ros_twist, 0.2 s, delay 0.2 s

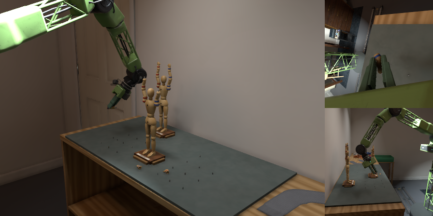R 842 353 1016, -51 35 -78, 82 46 -33, 14. Base. Camera -25 -1043 1487, 64 71 -28, 75 -67 1

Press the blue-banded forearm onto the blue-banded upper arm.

twist: {linear: {x: 0.002, y: -0.120, z: 0.250}, angular: {x: -0.72, y: 0.24, z: -0.61}}
gripper: {position: 0.000}
cmd_vel: {linear: {x: 0.000, y: 0.000}, angular: {z: 0.00}}
